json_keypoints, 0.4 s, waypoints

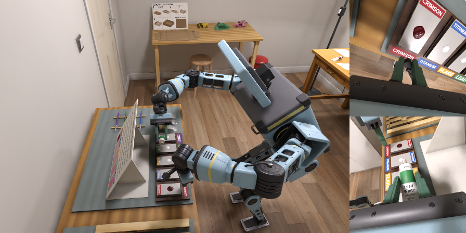R 641 -18 142, 10 78 -62, 99 -13 0, 33. L 582 223 81, -5 -12 -99, 13 -98 11, 17. Base. Camera 736 840 972, -15 -77 -63, -98 20 -1
{"right": {"points": [628.9, -112.1, 216.1, 614.8, -14.9, 142.3, 667.2, -21.7, 142.2]}, "left": {"points": [588.2, 237.8, 200.2, 585.0, 205.0, 83.4, 580.0, 241.5, 79.1]}, "base": [0.0, 0.0, 0.000]}

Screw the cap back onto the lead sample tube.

{"right": {"points": [629.0, -112.0, 216.2, 615.7, -14.9, 142.4, 666.4, -21.5, 142.3]}, "left": {"points": [608.7, 233.6, 206.1, 609.5, 173.6, 100.7, 587.1, 198.4, 92.0]}}
